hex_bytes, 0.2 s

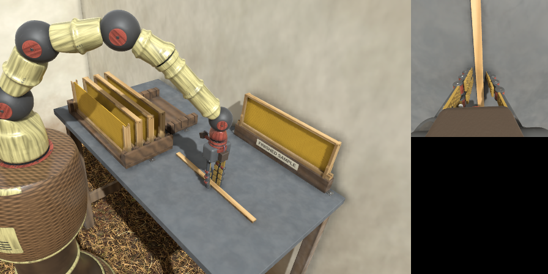R 99 872 954, 0 100 0, -77 0 -63, 35. Base. Camera 895, 5 58 82, 100 -8 0

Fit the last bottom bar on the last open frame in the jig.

7F880B809800800800F00800800800
